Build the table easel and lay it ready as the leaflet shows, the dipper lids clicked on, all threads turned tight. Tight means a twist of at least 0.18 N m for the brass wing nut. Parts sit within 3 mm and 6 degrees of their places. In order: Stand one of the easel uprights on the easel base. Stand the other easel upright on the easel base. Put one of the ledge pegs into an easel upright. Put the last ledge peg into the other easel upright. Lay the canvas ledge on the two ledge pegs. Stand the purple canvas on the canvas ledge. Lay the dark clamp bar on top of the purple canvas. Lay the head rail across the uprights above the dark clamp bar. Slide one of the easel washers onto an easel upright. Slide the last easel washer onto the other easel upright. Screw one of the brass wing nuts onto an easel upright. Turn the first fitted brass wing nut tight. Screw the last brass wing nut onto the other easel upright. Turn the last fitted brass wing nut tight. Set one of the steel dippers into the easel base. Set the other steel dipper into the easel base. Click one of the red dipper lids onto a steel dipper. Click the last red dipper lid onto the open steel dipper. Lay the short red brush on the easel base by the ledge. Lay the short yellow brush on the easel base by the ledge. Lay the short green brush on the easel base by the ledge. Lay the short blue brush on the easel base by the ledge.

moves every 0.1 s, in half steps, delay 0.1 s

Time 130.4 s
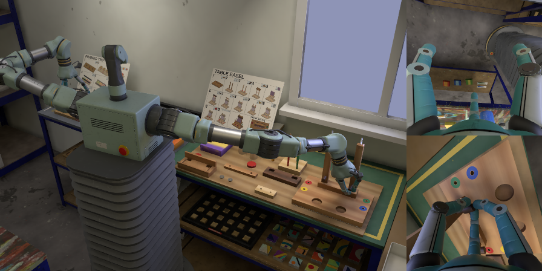C530 R642755575536593495407536501008t500484646i505503645m488508646e553688560 L333693698500600500600500506142t500582647i571459647m429459647e283645649

R502496504
R501496506
R502496508
R503496510
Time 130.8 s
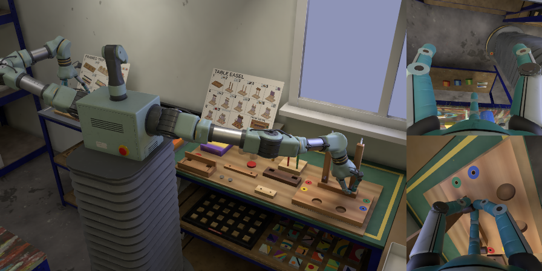C530 R642755576536593494407536501008t500484646i505503645m488508646e554689562 L333693698500600500600500506142t500582647i571459647m429459647e283645649

R505498509
R506496511
R496498497
hold
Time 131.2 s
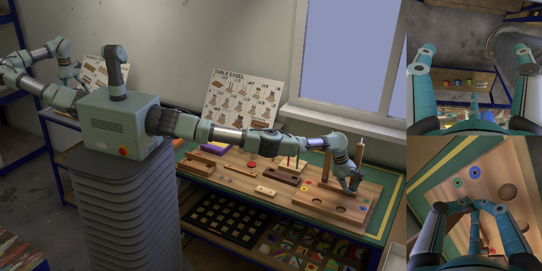C530 R643755576536593494407536501009t500485646i506504646m489509646e554690565 L333693698500600500600500506142t500582647i571459647m429459647e283645649

R494496497
hold
hold
hold
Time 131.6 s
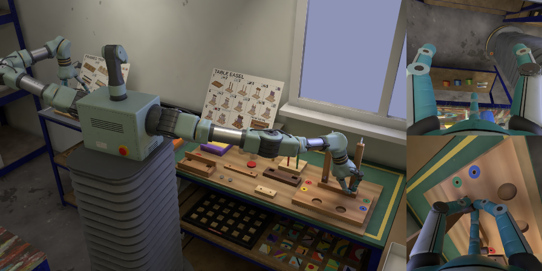C530 R642755576536593494407536501008t500484646i505503646m488508646e554689563 L333693698500600500600500506142t500582647i571459647m429459647e283645649

hold
R496496497
R494496494
R492496493
R493496490
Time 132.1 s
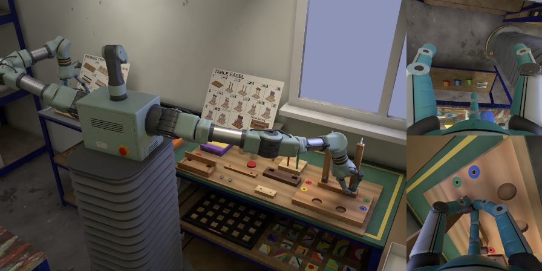C530 R642755576536593494407536501008t500484646i505503645m488508646e554689562 L333693698500600500600500506142t500582647i571459647m429459647e283645649

R494498492
hold
hold
hold
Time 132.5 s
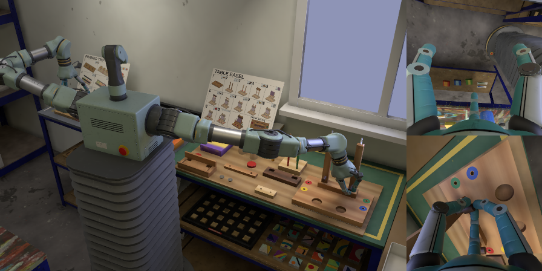C530 R642756575536593494407536501008t500484646i505503645m488508646e554688561 L333693698500600500600500506142t500582647i571459647m429459647e283645649

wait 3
R498500501498502501500
R499500503496502502500
hold
R500498504
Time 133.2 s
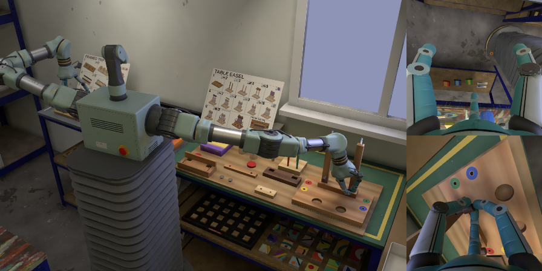C530 R642756575535593493406535501008t500484646i505503645m488508646e554689563 L333693698500600500600500506142t500582647i571459647m429459647e283645649

hold
R500496504
hold
R500498504
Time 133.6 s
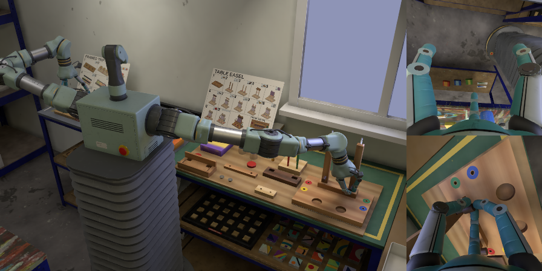C530 R642756576535593493406535501008t500484646i505503645m488508646e554689564 L333693698500600500600500506142t500582647i571459647m429459647e283645649

R500498504
R504498507
R504496507
R505496509
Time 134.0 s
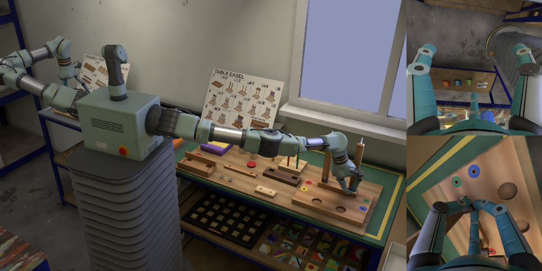C530 R643756577535593493406535501008t500484646i505503645m488508646e554690567 L333693698500600500600500506142t500582647i571459647m429459647e283645649

R503496510
R504496512
R506496511
R507496512
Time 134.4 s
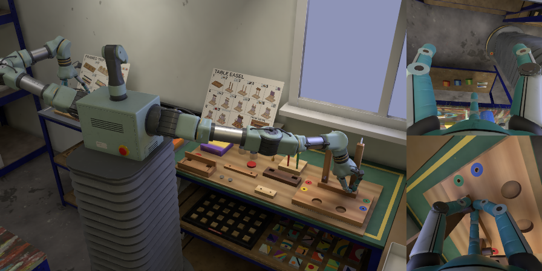C530 R644756579535594492406535501008t500484646i505503645m488508646e555691571 L333693698500600500600500506142t500582647i571459647m429459647e283645649

R507496514
R497496499
Ri495498498m504493498
hold
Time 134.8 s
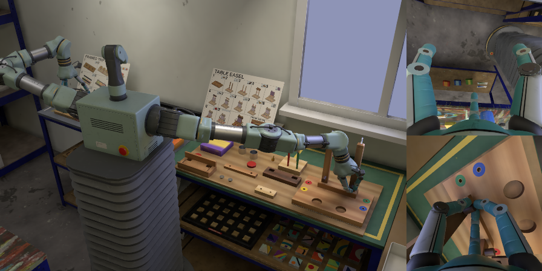C530 R644756579535593492406535501008t500485646i505503645m488509646e555691574 L333693698500600500600500506142t500582647i571459647m429459647e283645649

hold
hold
hold
R496494500
R496494502
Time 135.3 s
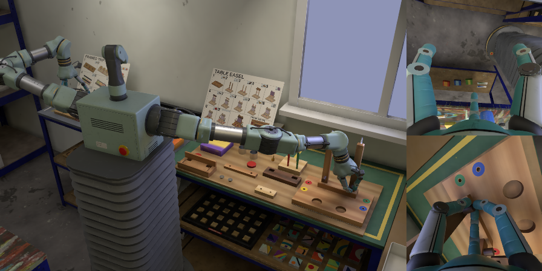C530 R644756579535593493406535501008t500485646i504503645m487508647e555691573 L333693698500600500600500506142t500582647i571459647m429459647e283645648

R498494505
R501494506500502500500
R502494508
R500494509
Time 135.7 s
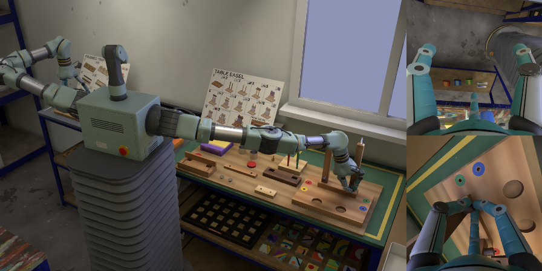C530 R645756579535594492406535502008t500485646i505503646m487509647e555691575 L333693697500600500600500506142t500582647i571459647m429459647e283645649

hold
hold
hold
Rm506493496
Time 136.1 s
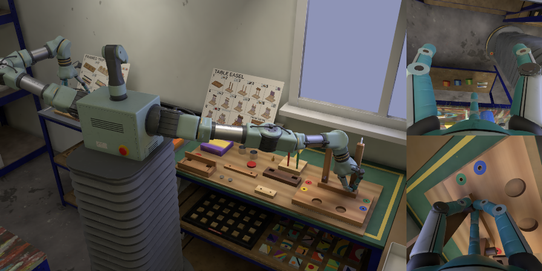C530 R645756581534594492406535502008t500485646i504503646m487508647e555691577 L333693698500600500600500506142t500582647i571459647m429459647e283645648

hold
hold
hold
Rt500502499i498499499m504496498
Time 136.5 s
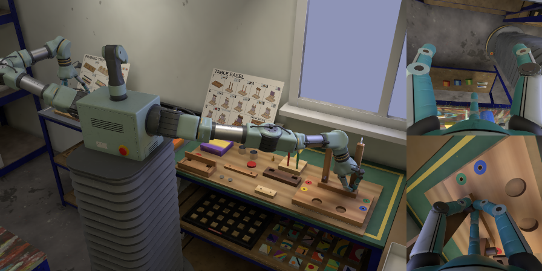C530 R645756581534594492406535502008t500485646i504503646m487508647e555691577 L333693698500600500600500506142t500582647i571459647m429459647e283645648

Rt500501500i499500500m500499500
Rt500499500i501501500m499501500
Rt500497500i502501500m498501500
Rt500496500i504502500m497501500
Rt500493500i510505500m494503499
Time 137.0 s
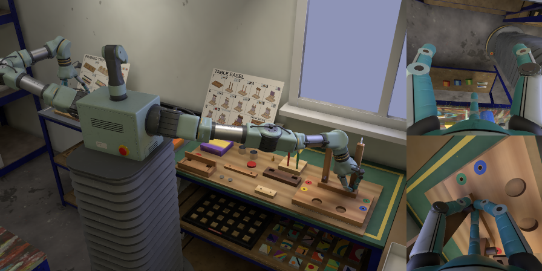C530 R645756581535594492406535502013t500482646i506504646m485510648e555691577 L333693698500600500600500506142t500582647i571459647m429459647e283645648

Rt500493500i513507500m495502499
Rt500497500
Ri506503501
hold
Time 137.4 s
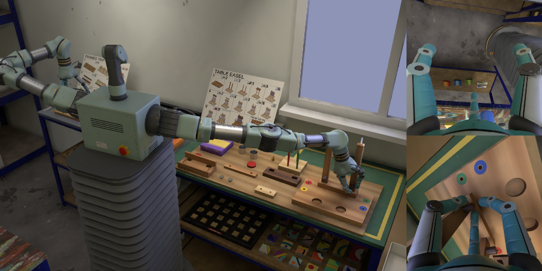C530 R645756581535594492406535502029t500476646i518511646m480512647e555691577 L333693698500600500600500506142t500582647i571459647m429459647e283645648

Rt500501500
Ri501500500
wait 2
R495492496
R494486494
R492474489
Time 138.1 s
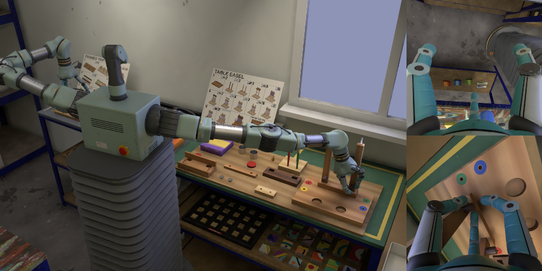C530 R645756581535594492406535502030t500477646i520511646m480512647e555690575 L333693698500600500600500506142t500582647i571459647m429459647e283645648

R488460486
R486438482
R486418482
R488394486
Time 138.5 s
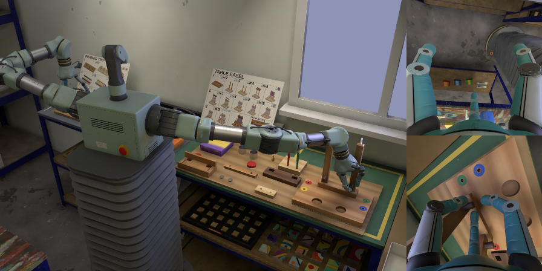C530 R643749578535593492406535502030t500477646i520511646m480512647e555686566 L333693698500600500600500506142t500582647i571459647m429459647e283645648

R490382489
R494380492
R495390496
R496412497
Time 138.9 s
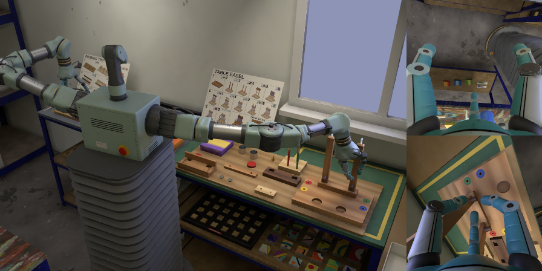C530 R642731577535593492406535502030t500477646i520511646m480512647e555679562 L333693698500600500600500506142t500582647i571459647m429459647e283645649

R497436499
R499462498
R499480498
hold
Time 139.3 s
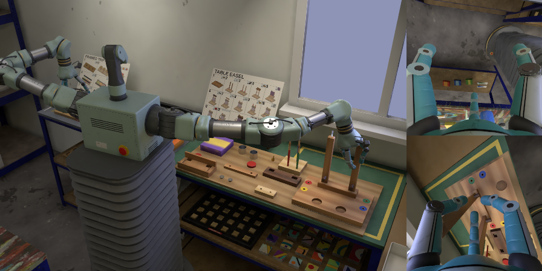C530 R642721577534594493406535502030t500477646i520511646m480512647e555676564 L333693698500600500600500506142t500582647i571459647m429459647e283645649

hold
R497496499
hold
Rt500497501i503502501m498501501
Rt500483505i515509505m486508505
Rt500462505i533519505m467518505
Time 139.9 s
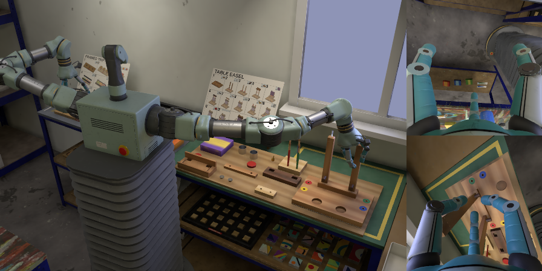C530 R642721577534594492406535502041t500471649i525514648m476514649e555676564 L333693698500600500600500506142t500582647i571459647m429459647e283645649

Rt500452500i543525500m457524500
Rt500461495i536521495m464521495
Rt500478495
Rt500491497
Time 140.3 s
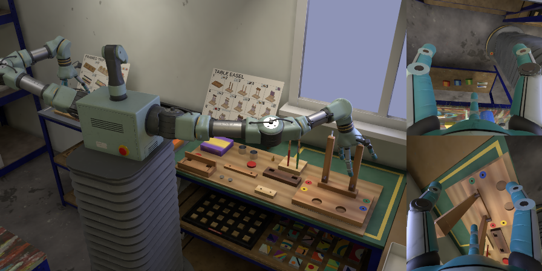C530 R642721577534594492406535502142t500421648i568539648m432539648e555676564 L333693698500600500600500506142t500582647i571459647m429459647e283645648

hold
hold
hold
R488502490501504502500t500513500i493496500m507496500
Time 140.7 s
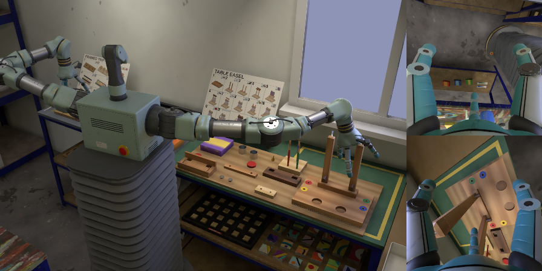C530 R642721577534594492406535502142t500418646i571541647m429541647e555676564 L333693698500600500600500506142t500582647i571459647m429459647e283645648

R477508483504510503500i490494500m510494500
R456518473507518505500t500511499i491495499m509495499
R437524470511526508500t500505500i495497500
R412532470513536511500t500499501i497498501m502498501
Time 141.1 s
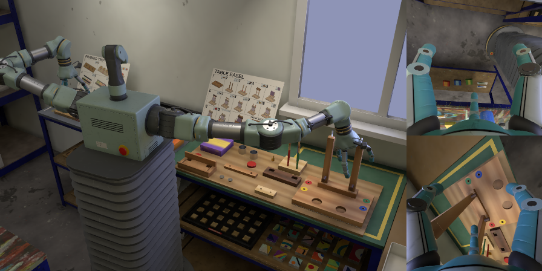C530 R637724574532594492406533511121t500433647i560535647m440535647e553676554 L333693698500600500600500506142t500582647i571459647m429459647e283645648

R389536475515542512500t500496500i497499500m502499500
R371540487516546514500t500500499i497499500m503498500
R360540501517546516500t500504499i498499499
R356540519517544516500t500503500i498499500m502499500e455472424
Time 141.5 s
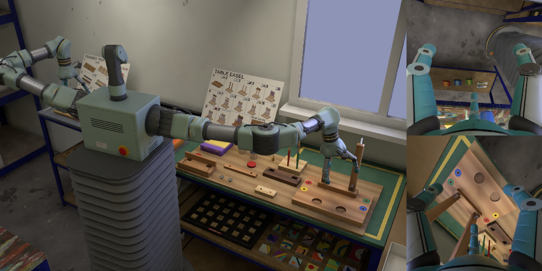C530 R619730571524597493410525536117t500432646i557533647m443533647e545669537 L333693697500600500600500506142t500582647i571459647m429459647e283645649

R359538534516540514500t500506501i493495501m507496501e465486442
R361536546516538514500t500501500i498499500m502499500
R366536555515536512500i502501500m498501500
R371536564515534512500m496502499
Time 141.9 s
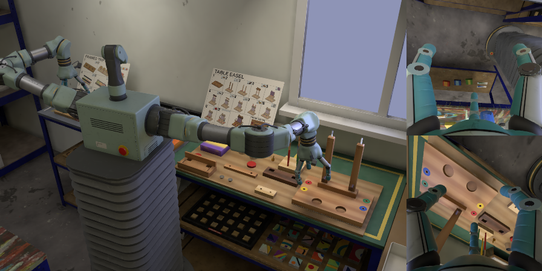C530 R596737578517599497419515557111t500435647i554531647m446531647e540667529 L333693698500600500600500506142t500582647i571459647m429459647e283645649

R378536569513532511500i503502499
R393532563512528510500
R410528557509522509500
R433522544507516505500
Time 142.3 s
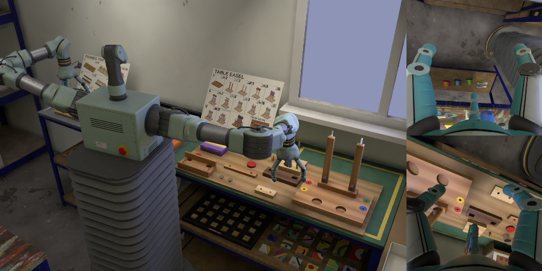C530 R578743589512599501429508570115t500434646i557533646m443533647e539668528 L333693698500600500600500506142t500582647i571459647m429459647e283645649

R452516532505512504500
R471508518
R486502507
hold
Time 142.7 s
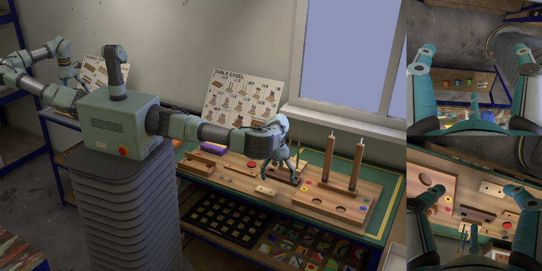C530 R572745593510599502433505574115t500434646i557533646m443533647e540669529 L333693698500600500600500506142t500582647i571459647m429459647e283645649

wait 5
R499498498
hold
hold
B500503500
B501510499
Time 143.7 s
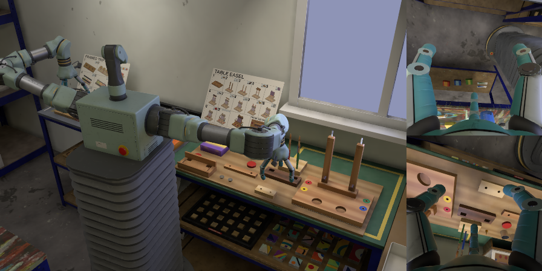C530 R572745594510599503433505574115t500434646i557533646m443533647e540669529 L333693698500600500600500506142t500582647i571459647m429459647e283645649

B501521498
R493494504 B502532498
B503542497
B504551496
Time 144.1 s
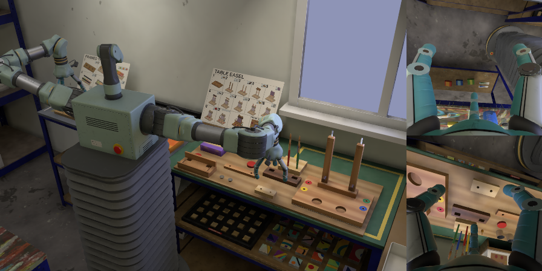C530 R561745598510599503433504574115t500434646i557533646m443533647e529669535 L323693704500600500600500506142t500582647i571459647m429459647e273645655

B504558496
R499498498 B504562496
B505565495
B505566495
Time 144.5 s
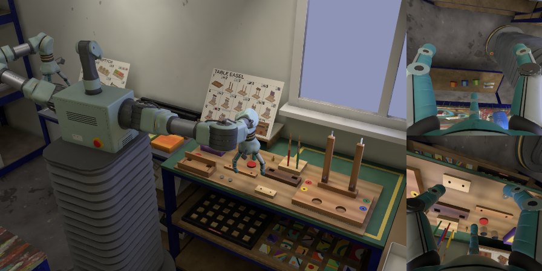C530 R538745609510599502434505575115t500434646i557533646m443533647e505669546 L301693718500600500600500505142t500582647i571459647m429459647e251645670

B504565496
B504561496
B504556496
B504550496
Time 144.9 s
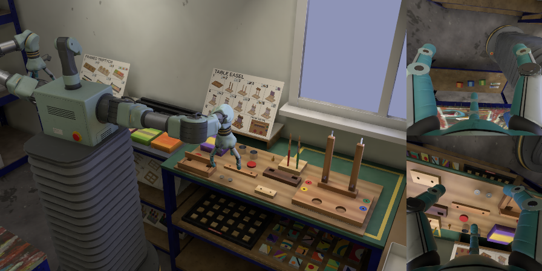C530 R515745621510599502435505576115t500434646i557533646m443533647e482669557 L279694732501600500600499503142t500582647i571459647m429459647e229645685

B503541497
B502531498
B501520499
B501509499
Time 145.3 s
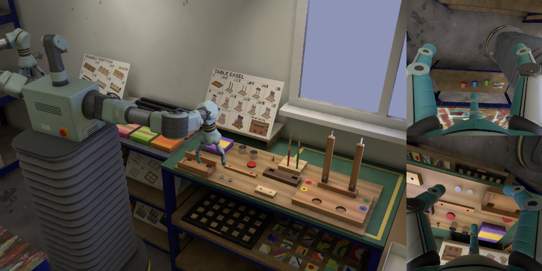C530 R503745627510599502436505577115t500434646i557533646m443533647e469669563 L268694740501600500600499503142t500582647i571459647m429459647e217645693

hold
hold
hold
hold
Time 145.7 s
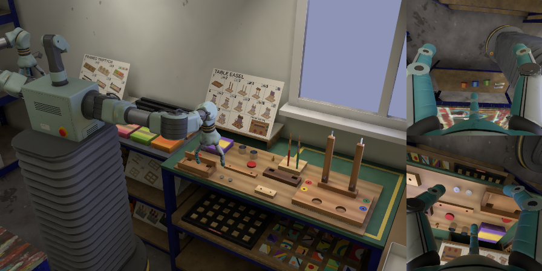C530 R504746626510599502436505577115t500434646i557533646m443533647e469669563 L269693740500600500600500502142t500582647i571459647m429459647e217645693

hold
hold
hold
hold
